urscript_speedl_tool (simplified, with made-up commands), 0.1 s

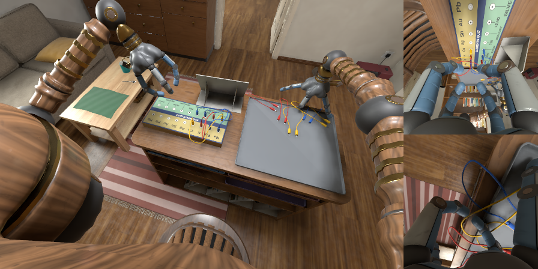R 585 714 683, 4 100 4, -70 6 -71, 14, tips 0 -17 163, 142 0 161, 1 16 161, -146 0 157. L -139 473 545, 49 86 -16, -36 37 86, 50, tips 0 35 179, 35 0 178, 0 -35 179, -35 0 179. Base. Camera 724, 0 83 55, 100 0 0

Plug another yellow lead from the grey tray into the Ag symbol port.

right: speedl(in_tool([0.000, 0.000, 0.000, 0.00, 0.00, 0.00]), a=5)
right: rq_move(236)
right: set_thumb([0.000, 0.010, -0.002])
right: set_index([0.000, 0.000, 0.000])
right: set_middle([0.000, 0.000, 0.000])
right: set_ring([0.000, 0.000, 0.000])
left: speedl(in_tool([0.000, 0.000, 0.000, 0.00, 0.00, 0.00]), a=5)
left: rq_move(190)
left: set_thumb([0.000, 0.000, 0.000])
left: set_index([0.000, 0.000, 0.000])
left: set_middle([0.000, 0.000, 0.000])
left: set_ring([0.000, 0.000, 0.000])
set_base([0.000, 0.000, 0.00])
